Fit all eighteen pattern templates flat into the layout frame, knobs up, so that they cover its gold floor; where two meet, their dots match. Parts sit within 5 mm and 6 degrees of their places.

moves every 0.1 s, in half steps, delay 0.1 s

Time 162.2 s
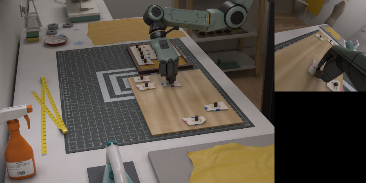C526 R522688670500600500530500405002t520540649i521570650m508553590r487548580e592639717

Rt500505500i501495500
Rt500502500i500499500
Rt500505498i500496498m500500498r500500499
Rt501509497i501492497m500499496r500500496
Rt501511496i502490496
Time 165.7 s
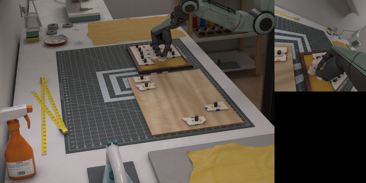C526 R517678723499600499434501576000t519542648i522568650m508554576r487551568e621649723

R495502539503560497500
R497506532503550497500
R496512525501542499500
R496520520501530499500
R498526515501520499500
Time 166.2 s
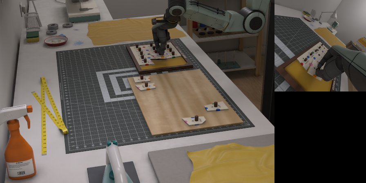C526 R516681731499600500467500595000t519542648i522568650m508554576r487551568e611647721

R500524508501512499500t502509498r500501500
R500518503501506499500
R500510500
hold
R501500499500500500500
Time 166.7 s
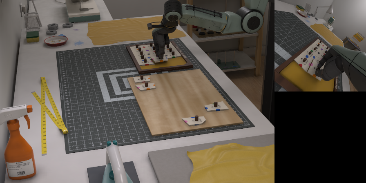C526 R516685732500600500474500596000t520542649i522568650m508554576r487552568e610647721

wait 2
R501502501
R501504501500502500500
R500506500
R500508500
R500510500
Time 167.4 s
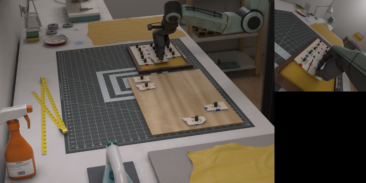C526 R516686732500600500474500597000t520542649i522568650m508554576r487552568e610647721

R499508501
R497504503
R494502503500498500500
hold
hold
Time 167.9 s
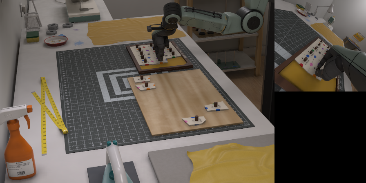C526 R515688732500600500474500596000t520542649i522568650m508554576r487552568e610647721

hold
Rt501505499i501495499
Rt499500500i500499500
Rt500499500i500501500
hold
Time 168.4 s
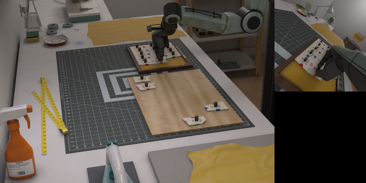C526 R515688732500600500474500596002t519540649i522570650m508554576r487552568e610647721

Rt501499500i500501500
Ri500501500
Rt500495500i499505500m500500501r500500501
Rt500492500i499509500m500500502r500498505
Ri499509500m500499509r500497508
Rm500499506r500497508
Rm500497506r500499506
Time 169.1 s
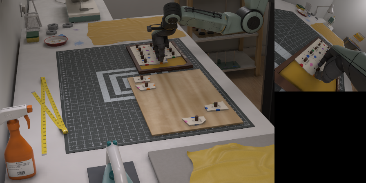C526 R515688732500600500474500596014t520533649i521579650m508553581r487549574e610647721

Rm500500506r500500504
Rm500500506r500500503
Rm500502504
Rm500501502
hold
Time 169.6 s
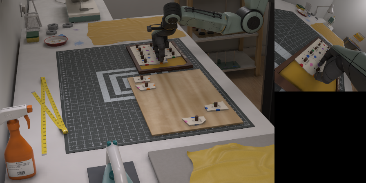C526 R515688732500600500474500596015t520532649i521580650m508553589r487548579e610647721

hold
R500492500
R501482499
R503474494500496500500
R505470485500492500500
R513472469500484500500
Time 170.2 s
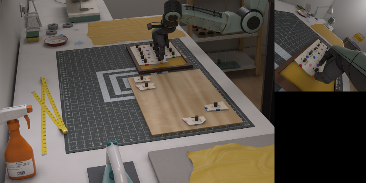C526 R516683731500600500471500596015t520532649i521580650m508553589r487548579e610647721

R519474453500474500500t500503500i500498500
R527482432500464500500t500505499i500495499
R534490412500456500500t500502500i500498500
R540496398499446499500
R543498387499440499500
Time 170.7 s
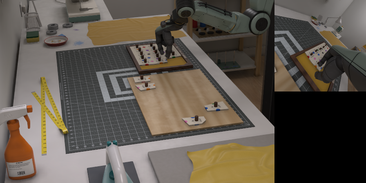C526 R524678710500600501438499578011t520535649i521578650m508553589r487548579e621649720

R544500384499440499500
R545502383497438500500
R544502384497438500500
R545502383497438500500
R545500383496438498500
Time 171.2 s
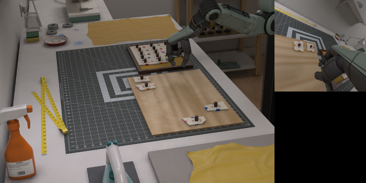C526 R536678678499600501405499530012t519534649i521578650m508553589r487548579e631650721

R545500383497438497500
R545500383499438499500
R545502383497438500500
R545502383496438498500
R542500386496438498500
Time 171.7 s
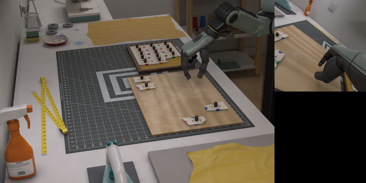C526 R547678649499600502402500478012t519534649i521578650m508553589r487548579e631650718

R537498393496442498500
R536500403499450499500
R529504419499458499500
R524508437496466498500
R516512455496476498500
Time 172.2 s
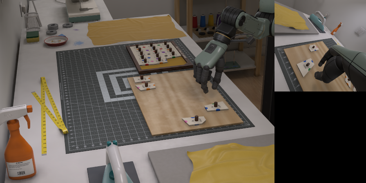C526 R557679623499600502424501435012t519534649i521578650m508553589r487548579e626649711

R510514469497484500500
R505512482499490499500
R503510489499494499500
R502506496
hold
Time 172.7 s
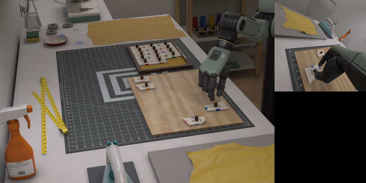C526 R560682617500600500432500427012t520534649i521578650m508553589r487548579e625648709

hold
hold
R497512500
R497522500t500502500i500497500
R500524500t500504499i500496499
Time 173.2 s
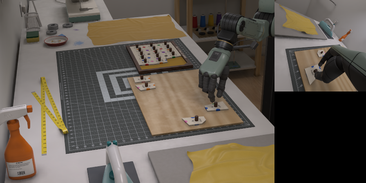C526 R559684617500600500432500427012t519534649i521578650m508553589r487548579e626648709

R500520500t501508498i501492498m500500497r500501497
R500514500t500503500i500497500m500500501r500500501
R500508500t500501500i500499500m500500501r500500501
Rt500502499i501497499m500500499r500500499
Rt499500500i500501500m500500501r500500501
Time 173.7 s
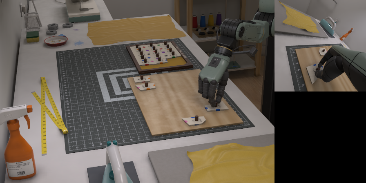C526 R559688617500600500432500427004t520539648i521572650m508553589r487548580e626649710

Rt500502500i500498500m499500500r500500499
Rt500505499i500496499m500500498r500500498
Rt501508498i501491498m500500496r500500496
hold
Rt500507498m500500496r500500497
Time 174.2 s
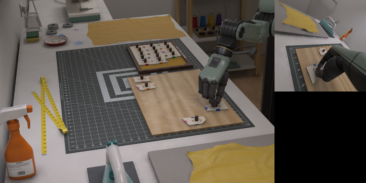C526 R559688617500600500432500427000t520542648i522569649m508553586r487549576e626649710

Rm500500496r500500497
Rt500508498i501493498r500500497
Rt501508498m500500496r500501497
R500492500m500500496r500501497
R501484501
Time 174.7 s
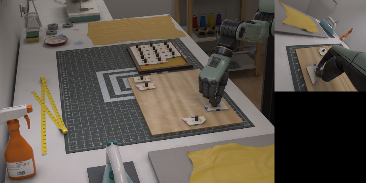C526 R559688617500600500432500427000t520542648i522569649m508553581r487549572e626649710

R498474507t501508498i501492498m500500497r500501497
R495468515
R493470531m500501497r500501498
R491474549
R484482571r500501499
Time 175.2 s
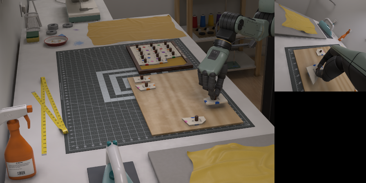C526 R558680624500600500432500427000t520542648i522569650m508554576r487551568e627649713

R479490590
R475496604
R474498613
R472500618
R472500618503502500500
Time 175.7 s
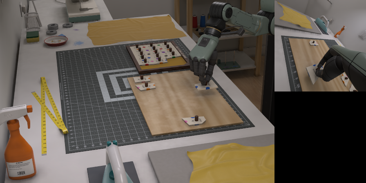C526 R552678649500600499432499427000t520542648i522569650m508554576r487551567e635651724

R473502616
R474502613
R474502613
R474502613
R472500612
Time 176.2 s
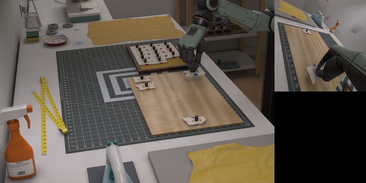C526 R544678684500600499432499427000t520542648i522569650m508554576r487551567e640651728

R472500612501502499500
R471500616
R472500618
R474502611
R474502602
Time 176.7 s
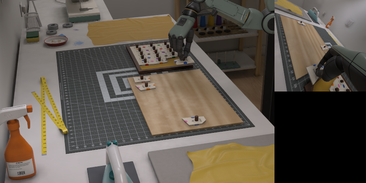C526 R538678713500600499431499428000t520542648i522569650m508554575r487551567e634651728

R478504585
R483510567503502500500
R486518550
R491526538
R495526524
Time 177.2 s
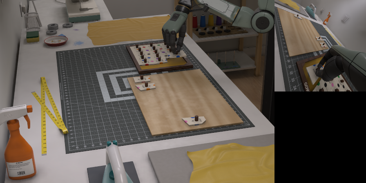C526 R533681732500600499430499428000t520542648i522569650m508554575r487551567e628650731

R497520511
R498512504
hold
hold
R501502501
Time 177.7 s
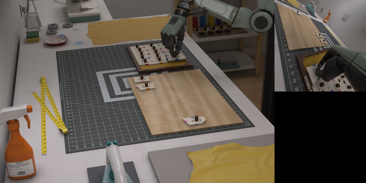C526 R532685735500600500430500428000t520542648i522569650m508554575r487551567e628650731

R500506503
R500508503500502500500
R500508500
R501508499
R500508500
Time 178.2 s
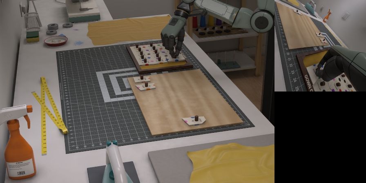C526 R532687735500600500430500429000t520542648i522569650m508554575r487551567e628650731

R500506503
R500504503500498500500
hold
hold
Rt501506499i501494498
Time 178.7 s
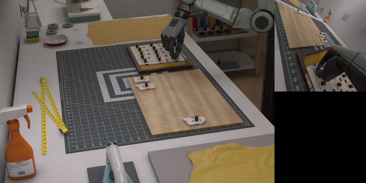C526 R532688736500600500430500428001t520541648i522570650m508554575r487551567e628650731

Rt500502499i500498499
Rt500499500i500501500
hold
Rt500499500i500501500
Rt500499500i500501500
Rt500497500i499503500
Rt500493500i499508500m500499503r500499503
Rt500493500i499509500m500499505r500497507
Rm500499510r500497508
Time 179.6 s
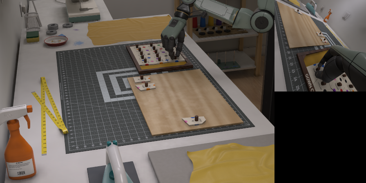C526 R532688736500600500430500428012t519534648i521578650m508553579r487549572e628650731

Rr500498508
Rt500499500m500500504r500500505
Rm500500503r500500504
hold
Rm500500503
Rm499500503
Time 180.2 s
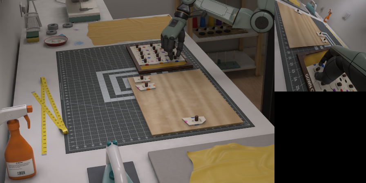C526 R532688736500600500430500428014t519533648i520581650m508552589r487548580e628650731

hold
R500498500
R500490500
R500480500
R496472496
R491470487
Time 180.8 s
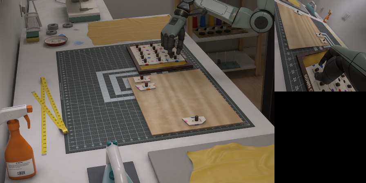C526 R532684735500600500430500428014t519533648i521581650m508552589r487548580e627650731

R481472474500496500500
R472476460500494500500i500499500
R459482446500494500500
R447488430500492500500t500504500i500495499m500500499r500500499
R437494416500492500500t500501500i500498500m500500501r500501500
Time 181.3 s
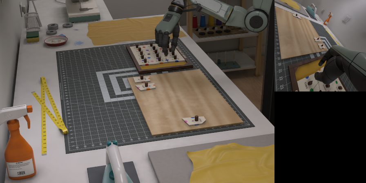C526 R523678723500600501434500425013t519533648i521579650m508552589r487548579e618649731

R433498409499490501500t500501500i500498500m500501500
R431500406499490501500t500504499i500495499m500500498r500500498
R432500408499490501500t500499500i499500500m500501500r500499500
R439498415499490501500t500503499i500497499m500500499r500500499
R444498424499492501500t500498501i500502501m500500502r500500502
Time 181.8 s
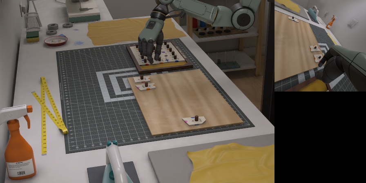C526 R504678698501600501442501419010t519536648i521576650m508553588r487548579e600643726

R453502437497494503500t500500501i500499500m500500501r500500501
R463508450497496503500t500503499i500496499m500500499r500500499
R473512465499496501500t500499500i500501500m500500501r500500501
R481514476m500500501r500500501
R491514487r500500501
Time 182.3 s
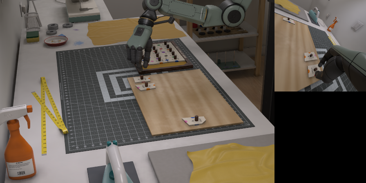C526 R495681685501600500446501416010t519535648i521577650m508552590r487548580e591639722

R493510493
R497506497
hold
hold
R500510500
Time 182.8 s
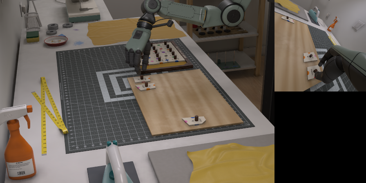C526 R494682684500600500445500416011t519535648i521577650m508552590r487548580e590639722

R500522500t500501500i499499500
R503524500
R503520500t500505499i500495499m500500498r500500498
R500514500t500502500i500498500m500500499r499500500
R500508500t500501500m500500501r500500501
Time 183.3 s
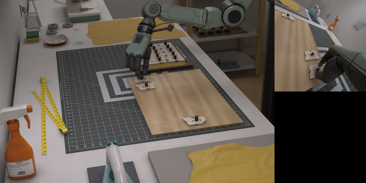C526 R494688684500600500445500416006t519538648i521574649m508552589r486548579e591639722

R500504500t500501500i500498500m500500501r500500501
Rt500499500i500500501
Rt500502500i500498500
Ri500497499m500500499r500500499
Rt500499501i500498500m500501500r501500500
Rt500502500i501496500m500500501r501500500
Rt500503501i500497501m500500501r500500501
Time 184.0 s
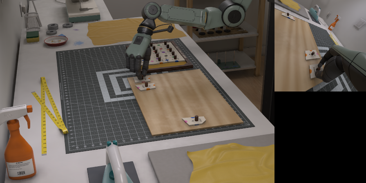C526 R494688684500600500445500416005t519538648i521572650m508553589r487548579e591639722

Rt500505500i500495500r499500500
Rt500504500i500495500
Rt500502499i500497499
Rt500506498i501494498m500500498r500500499
Rt501510497i502491496m500499496r500500496
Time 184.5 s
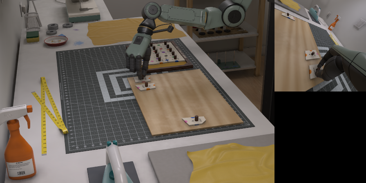C526 R494688684500600500445500416001t519540649i522568651m508553590r486548580e591639722

Rt501511497i502490497
Ri502490497m500500496r500500496
Rm500500496r500500497
Rm500500496r500500497
Rm500500496r500501497
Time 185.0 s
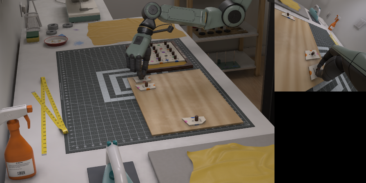C526 R494688684500600500445500416000t519541649i522568650m508552584r486549574e591639722

Rt502511497m500500496r500501497
R500498500
R500492500m500500496r500501497
R500486500
R501476504
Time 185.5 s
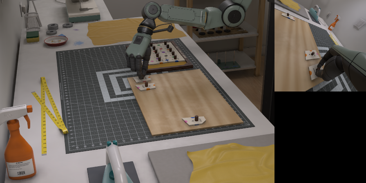C526 R494687684500600500445500416000t519542649i522568650m508552578r486550570e591639722

R504468513t503510497m500501498r500501498
R506468527500502500500
R508474541500504500500
R513482559500506500500
R517490572500506500500
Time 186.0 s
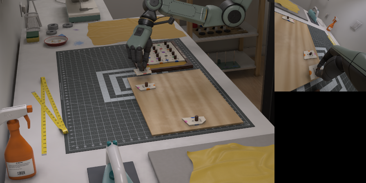C526 R496679691499600500444500417000t520542648i522568650m508553576r486551568e593640725

R518496576500506500500
R518500576501508499500
R514506566501506499500
R512512552501504499500
R508522536501504499500
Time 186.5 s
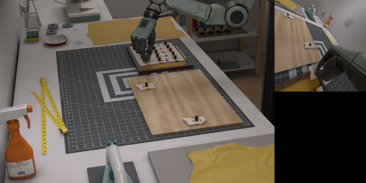C526 R500680712499600500438500421000t520542648i522568650m508553576r486551568e599643731

R504528526
R504524516
R502518509
R500510503500502500500
hold
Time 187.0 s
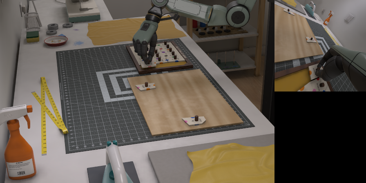C526 R501685716500600500437500422000t520542648i522568650m508553576r486551568e600643732

hold
R500502500500498500500
R500504500500496500500
R500506500500496500500
R500510500
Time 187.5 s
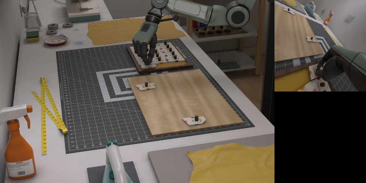C526 R501686716500600500438500421000t520542648i522568650m508553576r486551568e600643732

R500510500
R500508500
hold
R497502500
R497502500500498500500
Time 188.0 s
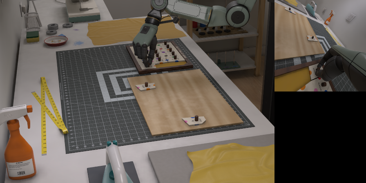C526 R501688716500600500439500421000t520542648i522568650m508553576r486551568e600643732

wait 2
Rt502508498i500493497m500501500
Rt501503499i500498499m500501500
Rt500499500i500501500m500499500
Rm500499500
Rt500499500i500501500
Rt500499500i500501500
Rt500497500i500503500
Rt500493500i499509500m500500502r500499503
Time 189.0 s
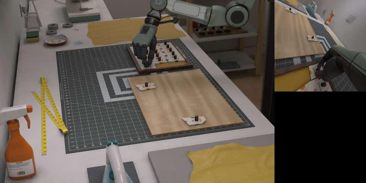C526 R501688716500600500439500420003t519539649i522570650m508553576r486551568e599643732

Rt500491500i498512500m500499505r500498507
Rt500494500i498509500m500499510r500497508
Rt500498500i499504500r500498508
Rm500500505
Rt500501500i500499500m500500503r500500504
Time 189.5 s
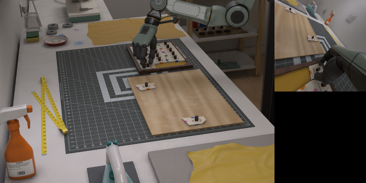C526 R501688716500600500439500420016t519531649i520581650m508552586r486548578e599643732

Rm500500503
hold
Rm500501502
Rm500501502
R500498500
R500490500
R499478499
R499472493500496500500
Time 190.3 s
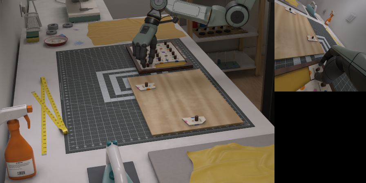C526 R501686716500600500439500420015t519532649i521580650m508553590r486548580e599643732

R501472486500492500500
R500472470500482500500
R499474452500472500500t500502500i500498500
R496480430500460500500t500503499i500496499m500500499
R494490413501450499500t501507498i501493498m500500497r500501498
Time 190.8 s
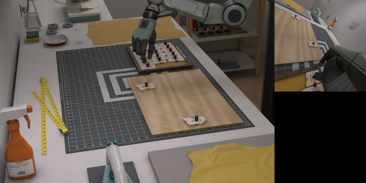C526 R500679705499600500458500409013t519533649i521579650m508553590r486548580e592640730

R493494398499440499500t500501500i500499500m499500500r500501500
R495498391499436499500t500502500i500497500m499500500r500500499
R495498396500438500500t500504499i500495499m500500497r500500497
R496498406500446500500t500499500i500502500m500500501r500500501
R497502422497456500500t500497501
